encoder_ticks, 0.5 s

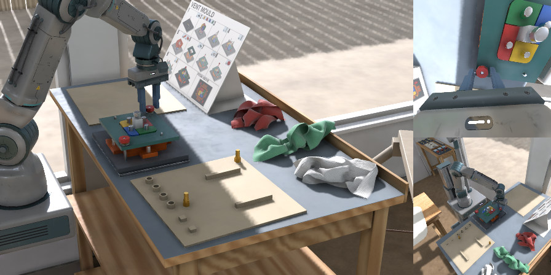R joints 27 21 54 112 -20 57 113, 474 132 940, 0 0 -100, -97 -24 0, 36. Torso joints 428. Base. Camera -125 -1539 1674, 38 82 -43, 91 -43 0
2353,2290,2662,3319,1815,2698,3334,36,428,0,0,2048

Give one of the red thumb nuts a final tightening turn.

2421,2227,2704,3300,1877,2756,3208,36,428,0,0,2048
